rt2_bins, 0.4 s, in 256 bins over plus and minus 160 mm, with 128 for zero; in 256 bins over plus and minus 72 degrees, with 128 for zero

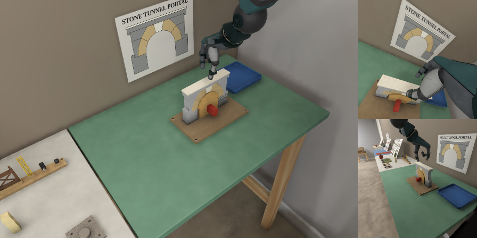R 485 -352 175, 15 9 -98, 57 -82 1, 26, tips 15 18 125, 15 75 125, 6 43 74. Base. Camera 360 356 655, 22 -69 -69, -97 -25 -5

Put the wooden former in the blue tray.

0 128 128 129 128 128 128 186 128 128 128 128 128 128 128 128 128 128 128 128
